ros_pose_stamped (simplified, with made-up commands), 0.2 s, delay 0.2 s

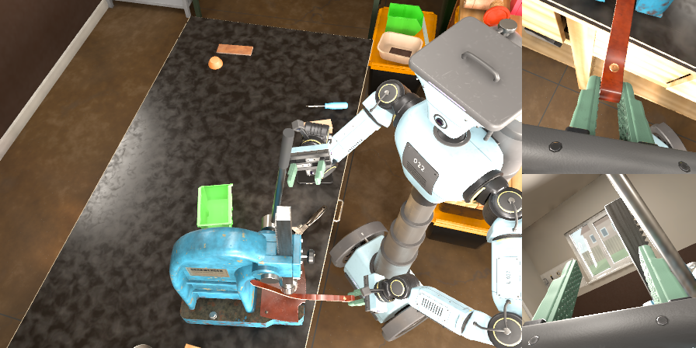R 491 -36 609, 63 70 34, 78 -56 -28, 59. L 427 167 88, 53 -36 -77, -55 -84 1, 19. Camera 797 441 1537, -20 -50 -84, -87 48 -8
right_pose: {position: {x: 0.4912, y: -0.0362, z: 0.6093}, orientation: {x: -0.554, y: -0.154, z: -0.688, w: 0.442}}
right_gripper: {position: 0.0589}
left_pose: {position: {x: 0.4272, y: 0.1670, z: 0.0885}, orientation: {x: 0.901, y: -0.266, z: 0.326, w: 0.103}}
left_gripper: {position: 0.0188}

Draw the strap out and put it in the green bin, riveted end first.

right_pose: {position: {x: 0.4787, y: -0.0093, z: 0.5178}, orientation: {x: -0.593, y: -0.055, z: -0.617, w: 0.515}}
left_pose: {position: {x: 0.3907, y: 0.2011, z: 0.1062}, orientation: {x: 0.905, y: -0.284, z: 0.303, w: 0.095}}
left_gripper: {position: 0.0000}
